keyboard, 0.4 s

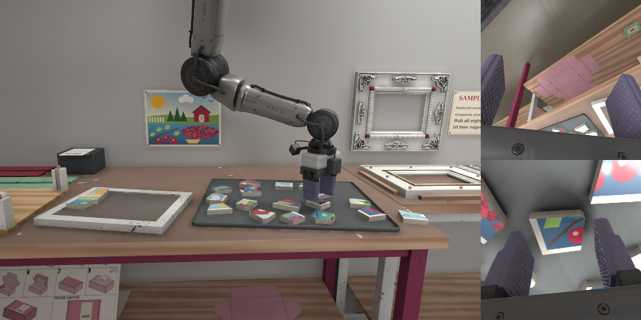R 201 251 779, 0 100 0, 75 0 66, 57. L -257 16 270, 0 100 0, -70 0 71, 94. Base. Camera 292, 0 21 98, 100 -1 0

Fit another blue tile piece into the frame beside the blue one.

R> f11
